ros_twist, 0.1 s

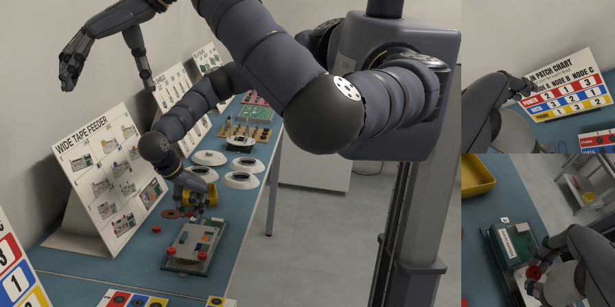R 409 -165 75, 0 0 -100, -93 -37 0, 13, tips 16 33 124, 24 62 125, 6 60 125, -10 43 56, -22 42 51. L 560 254 503, 0 0 -100, -100 0 0, 96, tips 15 12 123, 21 -106 124, 4 -106 125, -13 -107 122, -28 -104 102. Base. Camera 475 1068 699, -12 -93 -35, -99 10 7

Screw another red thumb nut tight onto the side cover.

right_twist: {linear: {x: 0.002, y: -0.014, z: -0.026}, angular: {x: 0.08, y: -0.03, z: 0.00}}
right_gripper: {position: 0.000}
right_thumb: {thumb_x: 0.000, thumb_y: 0.000, thumb_z: 0.000}
right_index: {index_x: 0.000, index_y: 0.000, index_z: 0.000}
right_middle: {middle_x: 0.000, middle_y: 0.000, middle_z: 0.000}
right_ring: {ring_x: 0.000, ring_y: 0.000, ring_z: 0.000}
right_little: {little_x: 0.000, little_y: 0.000, little_z: 0.000}
left_twist: {linear: {x: 0.000, y: 0.000, z: 0.000}, angular: {x: 0.00, y: 0.00, z: 0.00}}
left_gripper: {position: 0.096}
left_thumb: {thumb_x: 0.000, thumb_y: 0.000, thumb_z: 0.000}
left_index: {index_x: 0.000, index_y: 0.000, index_z: 0.000}
left_middle: {middle_x: 0.000, middle_y: 0.000, middle_z: 0.000}
left_ring: {ring_x: 0.000, ring_y: 0.000, ring_z: 0.000}
left_little: {little_x: 0.000, little_y: 0.000, little_z: 0.000}
cmd_vel: {linear: {x: 0.000, y: 0.000}, angular: {z: 0.00}}
